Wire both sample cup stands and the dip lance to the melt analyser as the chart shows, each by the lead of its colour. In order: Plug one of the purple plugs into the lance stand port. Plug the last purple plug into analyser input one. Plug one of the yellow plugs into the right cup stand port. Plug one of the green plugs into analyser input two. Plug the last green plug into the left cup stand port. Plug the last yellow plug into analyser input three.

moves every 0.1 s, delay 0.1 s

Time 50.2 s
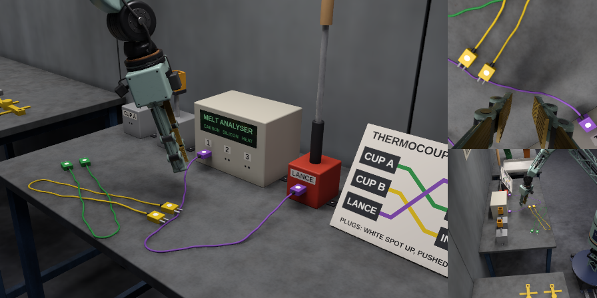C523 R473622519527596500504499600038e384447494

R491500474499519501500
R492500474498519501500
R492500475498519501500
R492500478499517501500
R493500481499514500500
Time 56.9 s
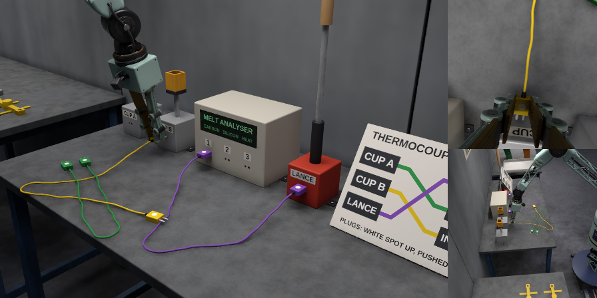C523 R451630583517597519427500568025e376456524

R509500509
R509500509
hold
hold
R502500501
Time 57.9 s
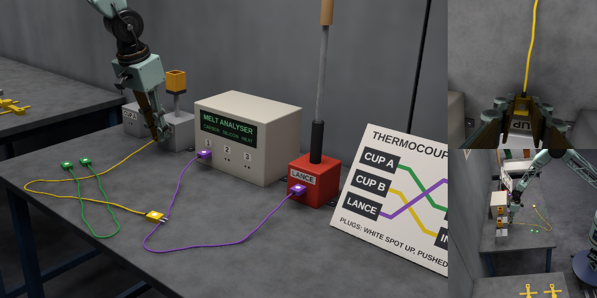C523 R453630586519596519427500568025e377457526

R500500500
R501500501499500500513
hold
hold
hold
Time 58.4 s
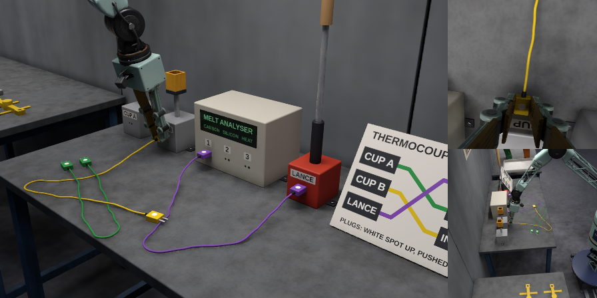C523 R453630586518597519426501568031e377457526

R500499500501500500500
R500497500
R498494499
R495490496500498500500
R492487494500496500500
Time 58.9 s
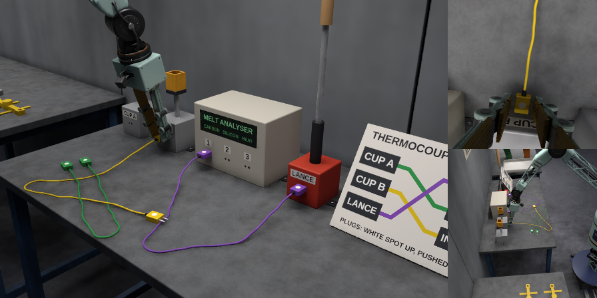C523 R453629586518596520426500568038e376456525

R487487492500492500500
R482488491500488501500
R478492489500484501500
R476495489500482501500
R474497489500481501500
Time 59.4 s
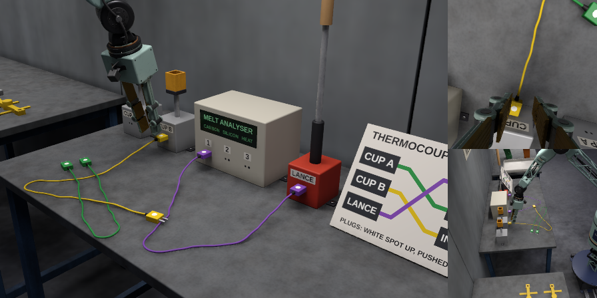C523 R446623581515596523416500554038e372449520

R473498489499481501500
R473499489499481501500
R474500489500481502500
R473500488500480502500
R474501488500480502500
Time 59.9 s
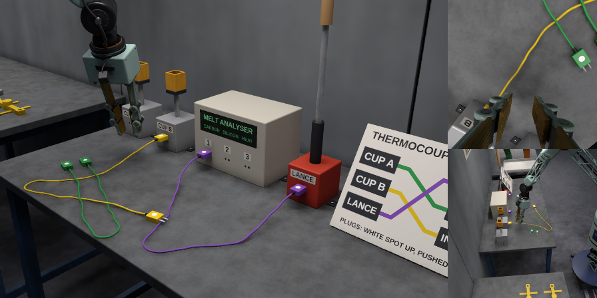C523 R432622576507596526403501523038e369444516

R474500488499481501500
R474500488499481501500
R474500488499481501500
R474501488499480502500
R473500488500481502500
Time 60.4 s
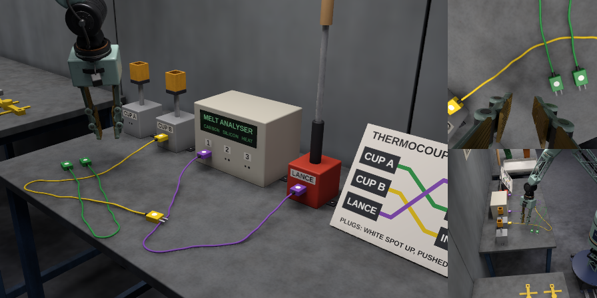C523 R418622569498596526401502488038e367440512

R474500489500481502500
R476500490499483501500
R481500492499486501500
R486501494499490501500
R492501496500493501500
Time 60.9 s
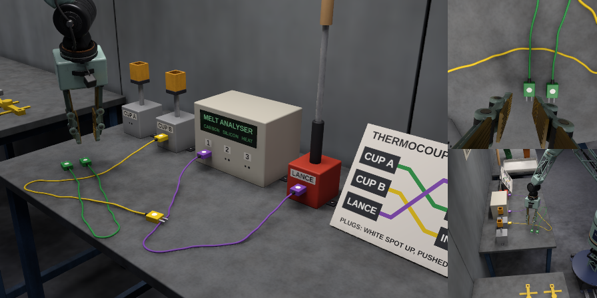C523 R406622564490597524409501458038e365438511

R496501498
hold
R500500500499500501500
hold
hold
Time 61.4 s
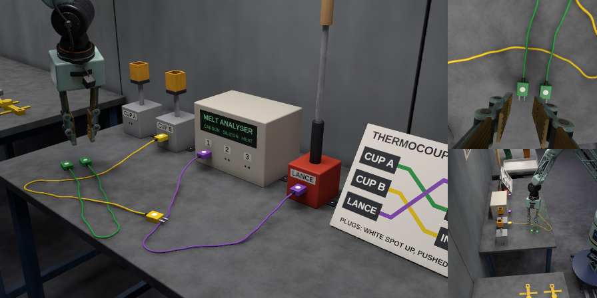C523 R404622563488596523412500453038e365438511

R500509500500499500500
R501519501500497500500
R501529502500496500500
R501531501500496500500
R500527500500497500500
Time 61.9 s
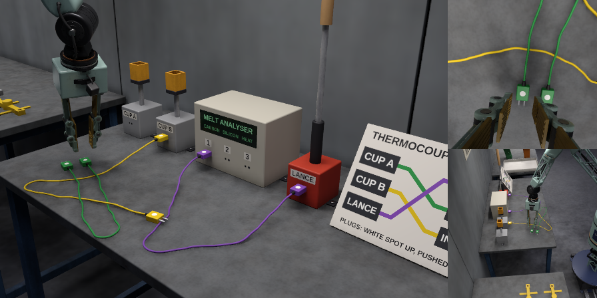C523 R404629563486597522414500449038e369443514

R500521500
R500514500
R500510500
hold
hold
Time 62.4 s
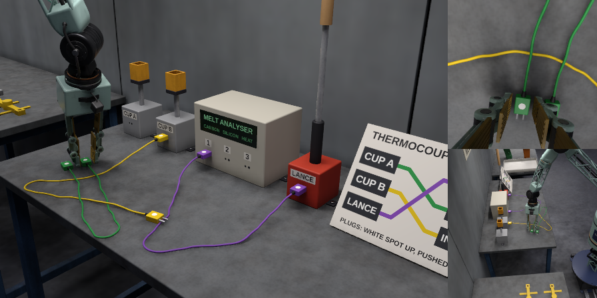C523 R404639563485597522415499447038e375450518

R500500500
R500501500500500500462
hold
hold
hold
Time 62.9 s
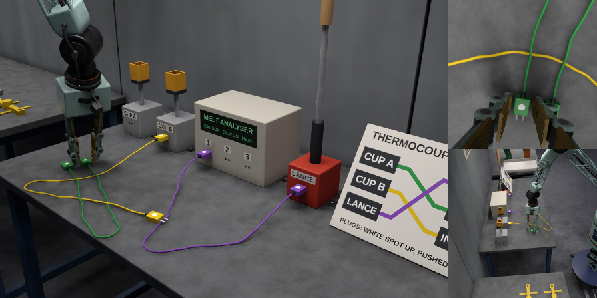C523 R404640563486597522415499447036e375450518

hold
hold
R500499500
R500496499
R500492498500501500500
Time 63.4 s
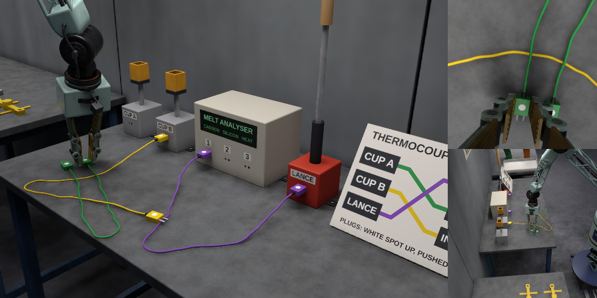C523 R404639563486597522415499447025e375450518

R501487492500503500500
R504482485500506500500
R509477474500510500500
R514475466500514500500
R520478460500517501500
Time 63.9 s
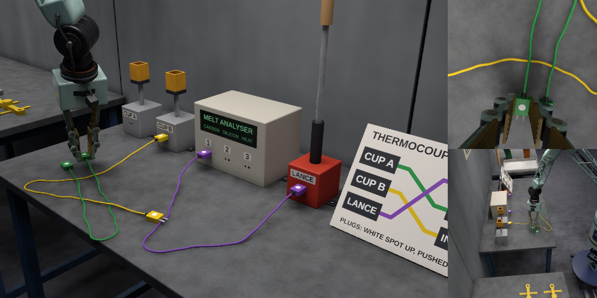C523 R406632557488597523411500455025e372444511

R527483459499518501500
R534489462499519501500
R540493466499519500500
R546497471498519499500
R550500477498519499500
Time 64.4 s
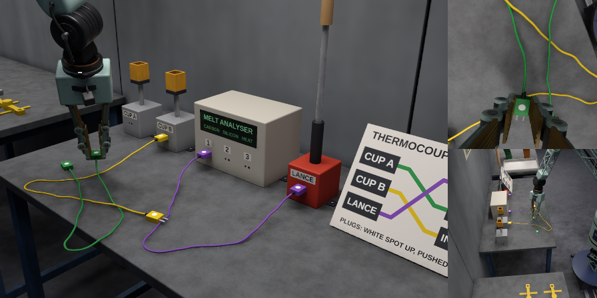C523 R421623538495596528401499486025e374438493

R553500483498519499500
R555501489499519499500
R556502495499519498500
R557503499499519498500
R556504503499519497500
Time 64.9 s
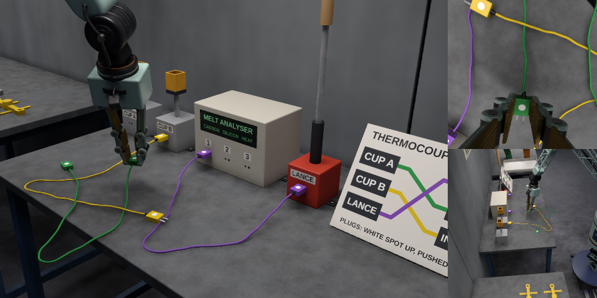C523 R448623529503596526402497519025e383444487

R557505505500519497500
R556507509500520497500
R555508511500520497500
R552509513500518497500
R548509514500516497500
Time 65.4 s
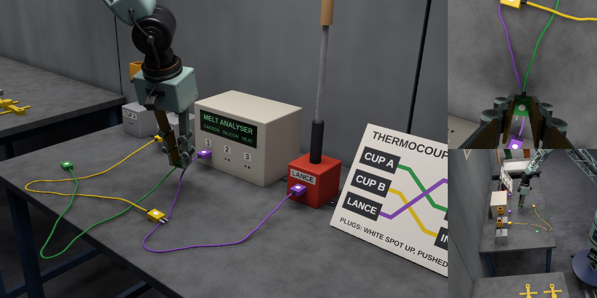C523 R476626531511597522414498551025e393455489

R538508514500513497500
R527507513500509497500
R516504510
R508504507501502498500
hold
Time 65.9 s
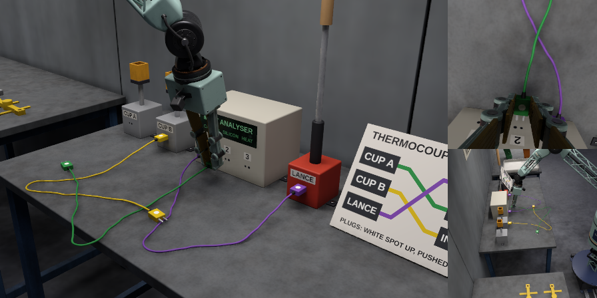C523 R494629537516597519426499567025e400465494

hold
hold
hold
R503500503
R506500506
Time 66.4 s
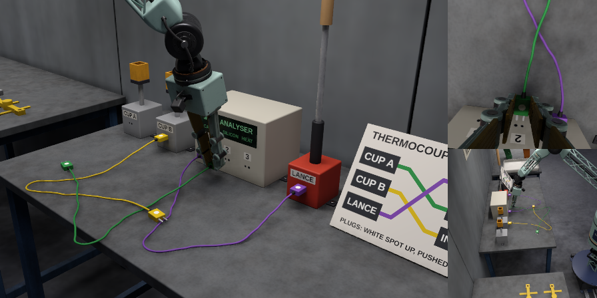C523 R494630538517596520426499568025e400465494

R507500508
R507500508500500499500
R507500508
R508500508
R509499509
